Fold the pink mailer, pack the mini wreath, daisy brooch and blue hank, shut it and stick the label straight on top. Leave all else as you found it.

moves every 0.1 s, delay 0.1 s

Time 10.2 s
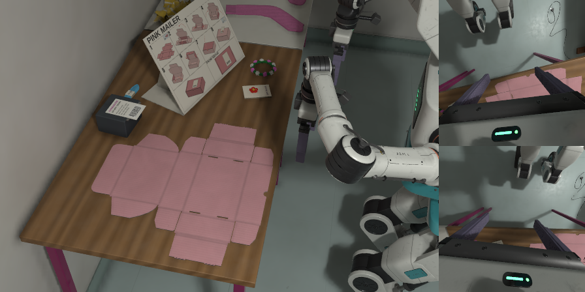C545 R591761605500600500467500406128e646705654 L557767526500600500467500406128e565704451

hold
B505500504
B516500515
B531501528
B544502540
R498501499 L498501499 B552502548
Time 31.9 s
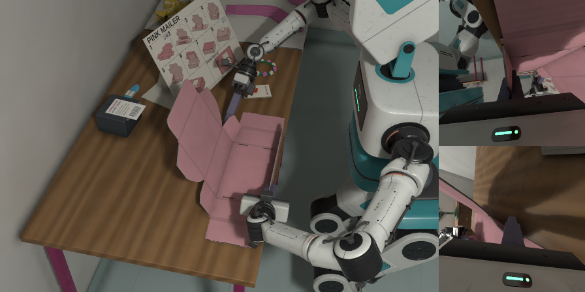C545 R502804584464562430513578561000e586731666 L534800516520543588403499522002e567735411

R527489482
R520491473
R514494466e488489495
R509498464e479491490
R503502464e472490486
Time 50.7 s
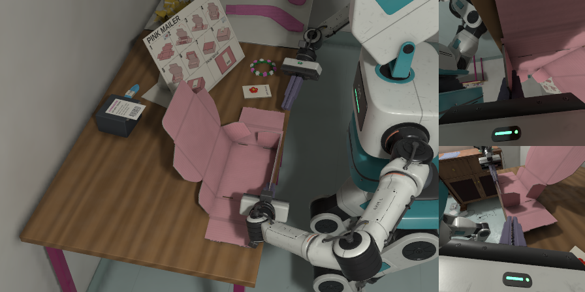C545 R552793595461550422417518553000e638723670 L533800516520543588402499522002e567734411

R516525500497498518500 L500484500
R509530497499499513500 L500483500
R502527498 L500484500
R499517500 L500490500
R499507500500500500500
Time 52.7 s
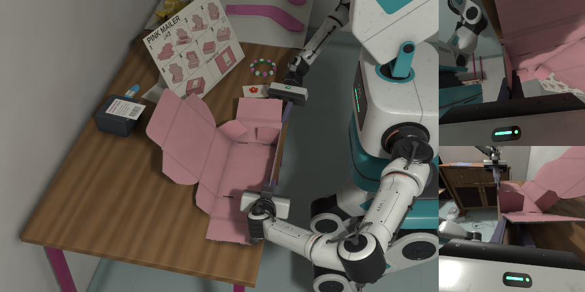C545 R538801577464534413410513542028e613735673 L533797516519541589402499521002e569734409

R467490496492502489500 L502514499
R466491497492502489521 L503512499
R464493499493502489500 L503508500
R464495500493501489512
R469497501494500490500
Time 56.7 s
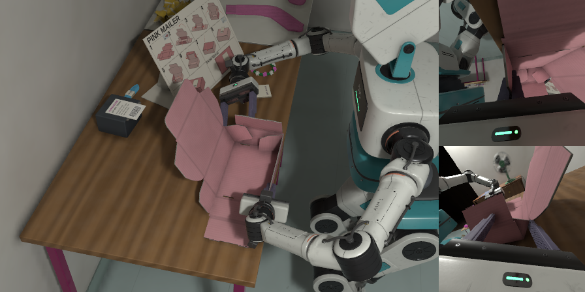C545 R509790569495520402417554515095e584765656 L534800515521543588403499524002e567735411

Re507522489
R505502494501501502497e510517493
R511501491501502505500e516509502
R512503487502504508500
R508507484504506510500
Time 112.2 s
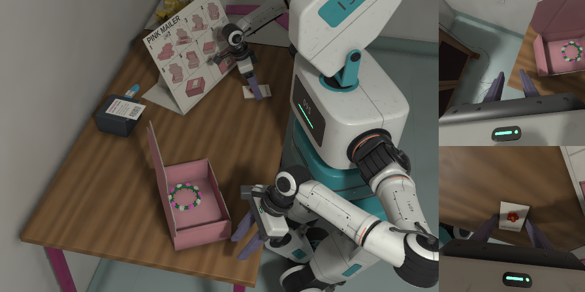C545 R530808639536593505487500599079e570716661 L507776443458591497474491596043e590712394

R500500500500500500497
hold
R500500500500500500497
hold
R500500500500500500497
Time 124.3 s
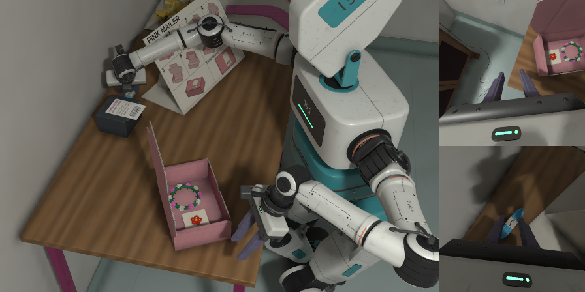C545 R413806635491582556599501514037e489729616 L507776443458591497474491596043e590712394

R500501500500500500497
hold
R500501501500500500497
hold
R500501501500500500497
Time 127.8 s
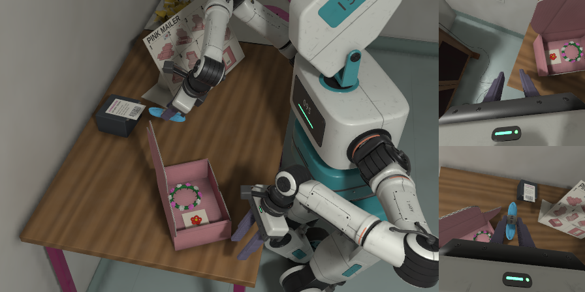C545 R459749536454581536535480591027e500681587 L507776443458591497474491596043e590712394

R518537460495499501500
R516541465493503503500
R513545470491507505500
R511544475490510506500
R508534483492509504500
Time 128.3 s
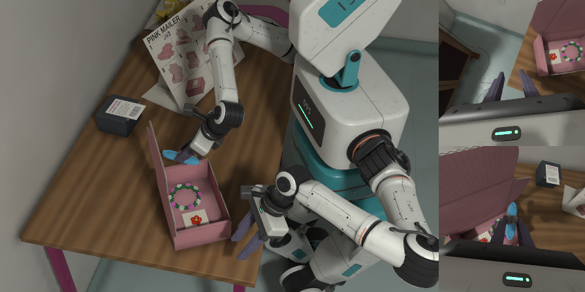C545 R469771516451582528540492591027e496689569 L507776443458591497474491596043e590712394

R504522491494507503500
R501511497e497509496
R501503499499501500500
R500500500
hold
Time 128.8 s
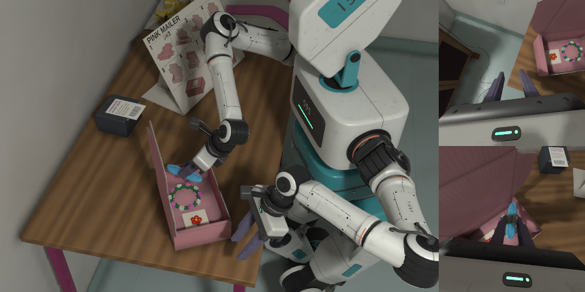C545 R470780512450582527548500588027e495695562 L507776443458591497474491596043e590712394

R500500500
hold
R501504498
R501511495
R501522494
R500535497
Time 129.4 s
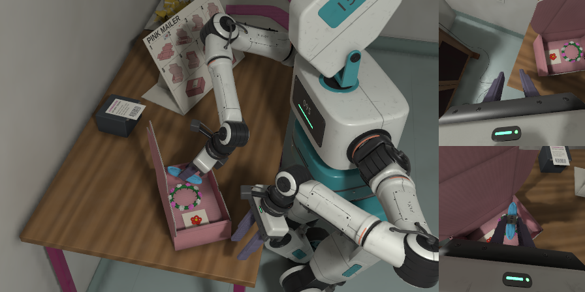C545 R471782511450582527548500588027e495697561 L507776443458591497474491596043e590712394

R500538499
R500531500
R500522500
R500517500
R500511500500500500514
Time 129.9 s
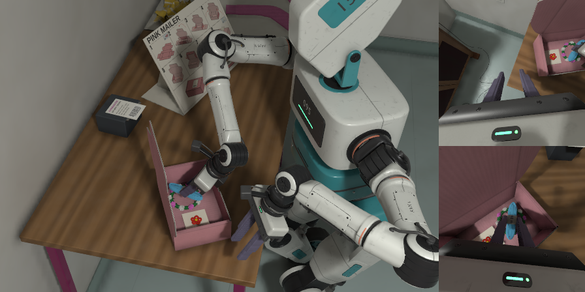C545 R471799510450582527548500588027e493706556 L507776443458591497474491596043e590712394

R500504500
hold
hold
hold
hold
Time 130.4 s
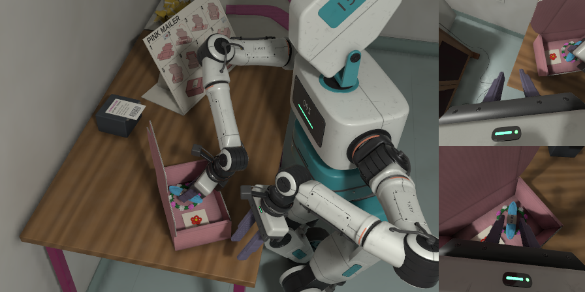C545 R471802510450582527548500588041e492708555 L507776443458591497474491596043e590712394

R500495500
R500486500
R500472500 L498499501502498500500
R500458500 L496497503505496500500
R498456503501493498500 L491495505511493499500
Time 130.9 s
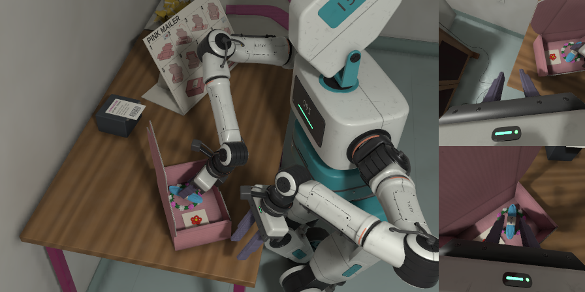C545 R471795510450582527548500588041e493704557 L506775443458591498473490596043e590712394

R492466510503482493500 L484491508518489498500
R488479517504473490500 L479488511523486498500e498498500
R488491521505467488500 L476486513526485497500
R489497523506464487500 L476485513527484496500
R489499524506464487500 L476484512527484495500
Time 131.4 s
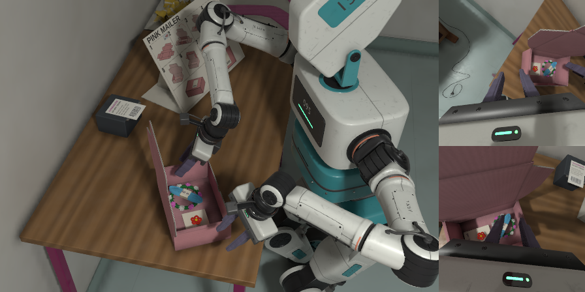C545 R466779517454588513511491599041e491695578 L497770448460589521452460578043e588712394

R489499525505464487500e501508551 L476483512527484494500
R489498525505463488500 L476483512527485493500
R489497525505463488500 L477482511527486491500
R488497526505463489500 L478479510527487488500
R486496527503463490500 L478478509526489486500
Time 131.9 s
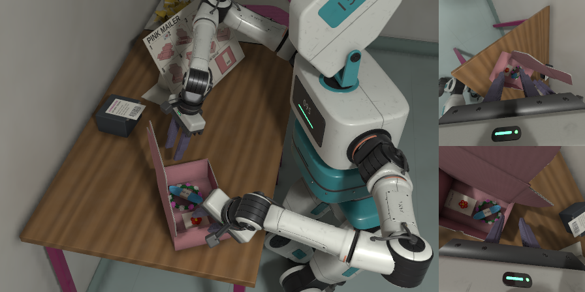C545 R460778530474597496442488581041e491701606 L484761454460575553427439532043e582713394

R484494527502463490500 L479477508526490485500
R480491524500462492500 L480477508526491484500
R477487519496461493500 L480476507526492483500
R475485512494462495500 L480476506525492483500e477502507
R475483502493464496500 L481478505523493484500e479503507
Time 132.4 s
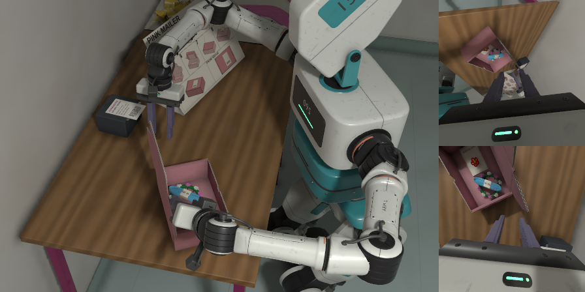C545 R450774544498599486402501521041e492709617 L472748459467552579409460489043e569714397

R479484495493469497503 L485482504518495487500e483504506
R485489494495478499500 L490488502512497491500e489504504
R491494496497488500500 L495493502507498495500e494502502
R496497498 L498497501
hold
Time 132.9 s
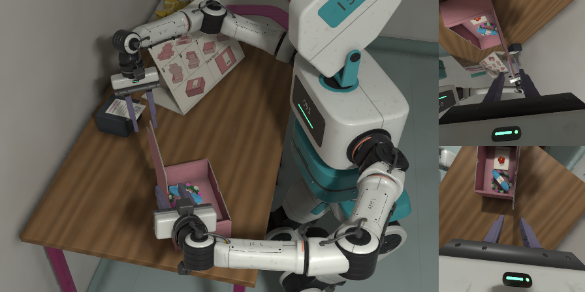C545 R440767543513596477404506473044e488712607 L465739461470534589405487473043e561716400

hold
hold
hold
hold
R501500496 L498503507
R503500490500500501493 L496505514501500498495
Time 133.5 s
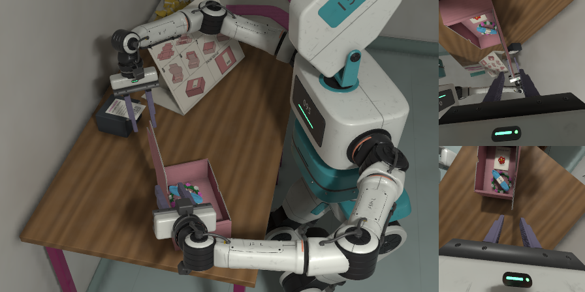C545 R440766543512597477404506472044e488712607 L465739461469534589405487472043e561716400

R506502483500500502500 L493508523501501497500
R508502479499500502500 L491510529501501497500
R507502482499500502500 L492509525501500497500
R505501488499500501463 L495507516501500498462
R503500494 L498503508
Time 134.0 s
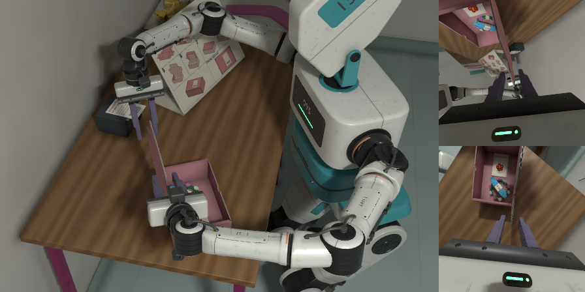C545 R443767534509597477404502472027e488712605 L461743473472533590404492473027e555717403

R500500498500500500500
hold
R500501500 L501500501499500501500
L503500502497500509500
L505502502494500520500
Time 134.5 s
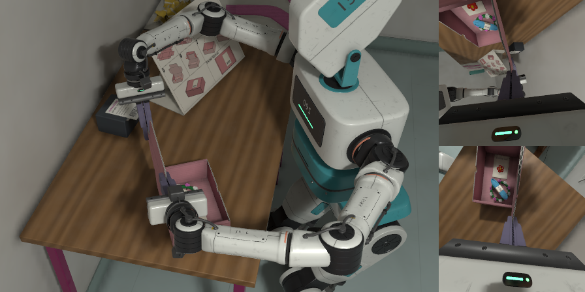C545 R444767533509597476404502472002e487712605 L461744475471533590404490473001e554717403

L507504502492501530500
L508505503489501537500
L509507503488500543500
L508509503487500545500
L506510502487500544500
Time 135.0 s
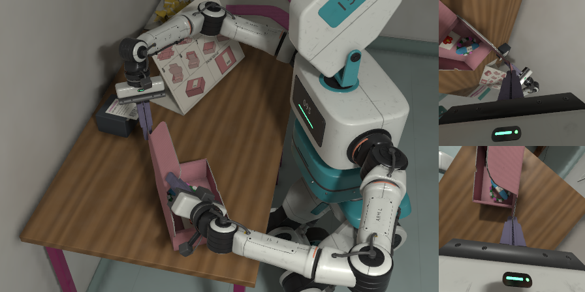C545 R444767533508597476404501472002e488711605 L465746476451523584433429480001e568725396

L504511502488501543500e516536497
L503511501488500542500e510537501
L501511501488500541500
L499512501488500542500
L497512500488500543500
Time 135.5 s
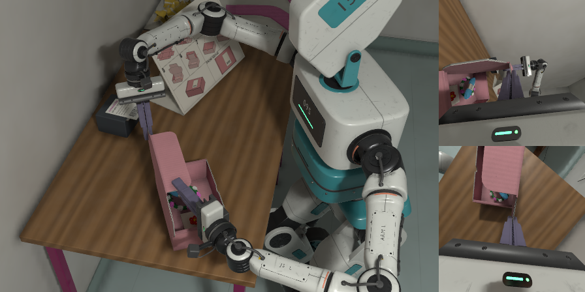C545 R444767533508597477404502472002e488711605 L467752476442497581507400501001e576745395

L496510500489500540500
L495508500491499535512
L495506501493499527500
L496504501496500518524
L499501501500500504500
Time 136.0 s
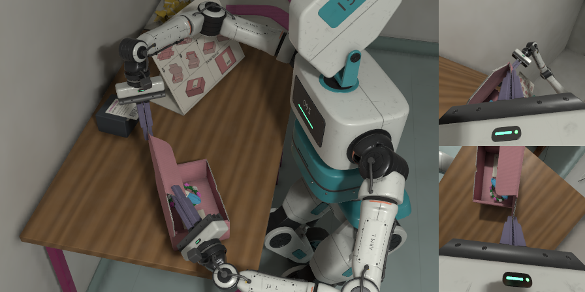C545 R444767533509597477404502472002e488711605 L465757476451477584565426518001e572765403

L502497502504499488534
L503495501507499476500
L503494501509500470500
L506495495508501472500e511469485
L511497486506501479500e516470486
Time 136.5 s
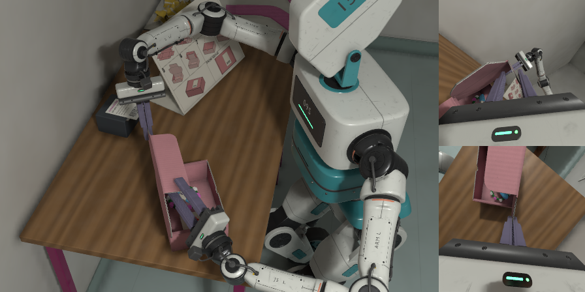C545 R444767533509597477404502472002e487711604 L467754476444486582537407509036e575760399

L517499477503500488500e523478489
L522502470501500496505
L519506465492502502500
L512509462478505507500
L506512462469508509500
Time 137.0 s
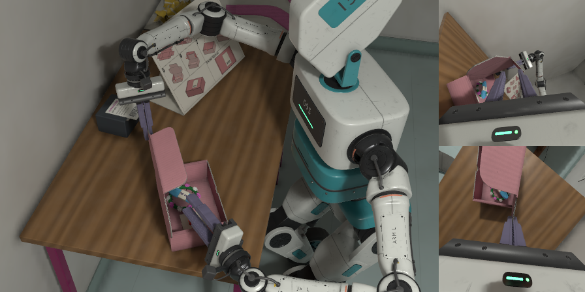C545 R444767533509597477404502472002e487711604 L476755461444498583525404514035e587748394

L502514463466509509500
L499514467465511509500
L498513471465512509500
L497512476466514508500
L497511481467517507500
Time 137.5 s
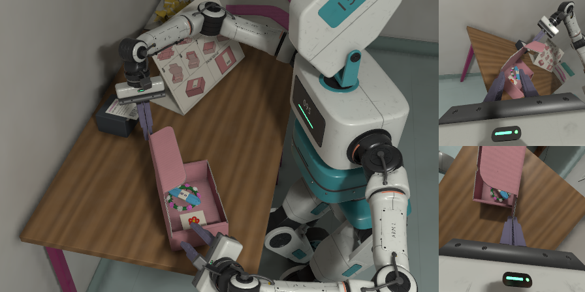C545 R444767533509597477404502472002e487711604 L477763442457544579548437561041e582740393

L495510489469519506500
L493507495471522505500
L492505501471524504500e459480513
L491504506472525502503
L491502509474526501500
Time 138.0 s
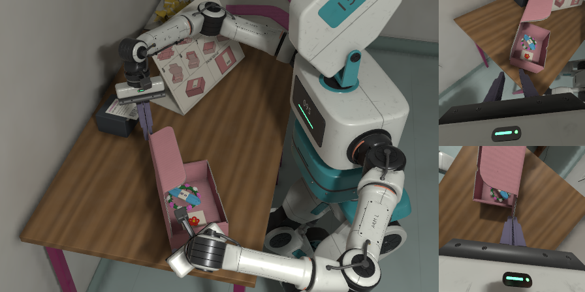C545 R444767533509597477404502472002e487711604 L474767438480581556579480558041e563732397

L490501511476526500500
L491500509480521500500
L494500507486514500500
L497500504493507500500
hold
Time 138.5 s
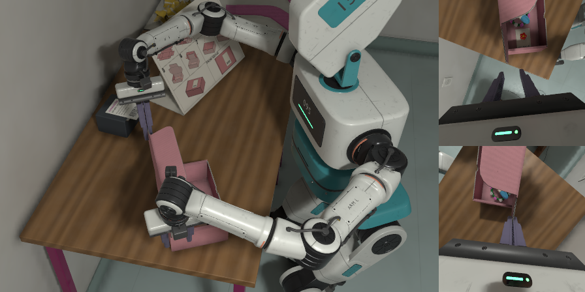C545 R444767533509597477404502472002e487711604 L469767443496596527596496528044e544723409

hold
L499501502500500500496
L496501510500501500500
L492502517500501501492
L490502520499501502500
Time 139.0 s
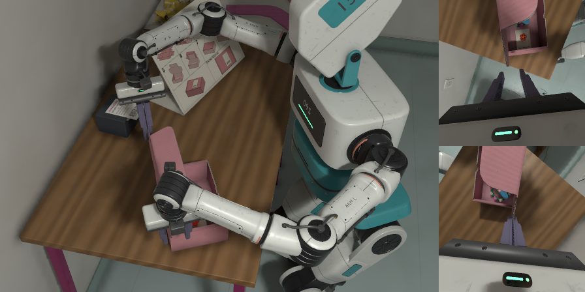C545 R444767533509597477404502472002e487711604 L468767446496596527596497526044e542722411

L491502520499501502460
L495501513500501501464
L498501504
hold
R500501500499502500500 L500500501501498500500
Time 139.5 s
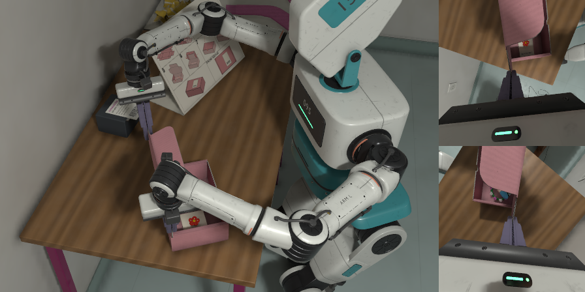C545 R444767533509597477404502472002e487711605 L465768453495596526597498525001e538722414

R504501500499513501500e505495513 L505500503500489500500
R509501501499524502500 L509500505500478500500
R514501500499531502500 L512500507500471500500
R515501498499535502500 L513501510500466500500
R517501495499539502500 L513501513501461499500
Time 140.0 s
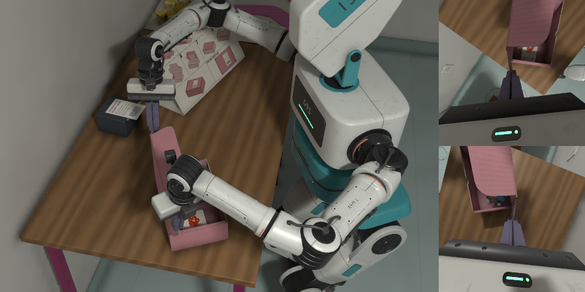C545 R449767534497597475401500510002e491709612 L469768455485597521582500557001e543722409

R517501492499542502500e508484505 L512501515501459500500
R515503488497542505500e507481499 L509502517501458503500
R513505486495540508500e505481493 L506504518501459507500
R509508485493538511500 L503506518501462510500
R505510485491535514500 L499508517502465513500
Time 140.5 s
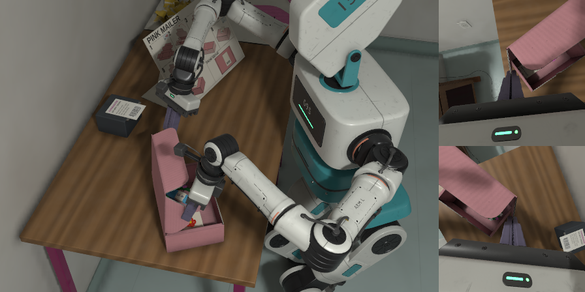C545 R457769529471594482437496577002e495700614 L474769463465594502517504598001e548720406

R501512485490530516500 L495511514503470516500
R497514486489525517500 L492513510503475518500
R494516489489517519500 L491515506502483519500e491508506
R491517493491509520500 L491515503500491519500
R489517495493504519500 L491515500498496517500
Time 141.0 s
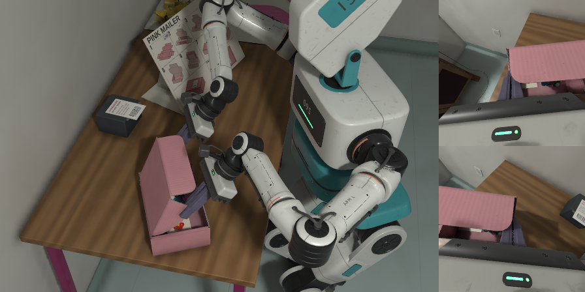C545 R457775522437576485478501598002e493696603 L471776469436575483471497596001e542722411

R488517497495501519500 L490514499497499516500
R489516497496500517500 L490513499497500514500
R489513497496501514500e491518482 L491512499497500512500
R491510498497500510500 L494509499498501508500
R494507498499500507520 L496505499499501505500
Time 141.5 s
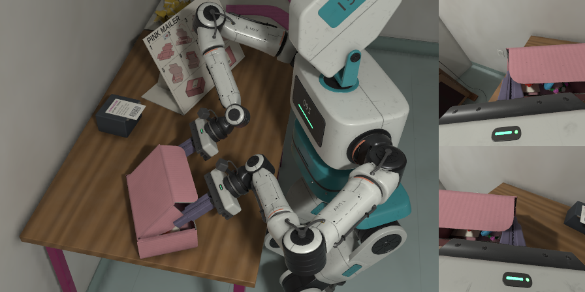C545 R452783520417552480479505598002e487706594 L465783468418552476470495595001e539733412

R496504499
R497502499500500502500 L499500501
hold
R499501500
hold
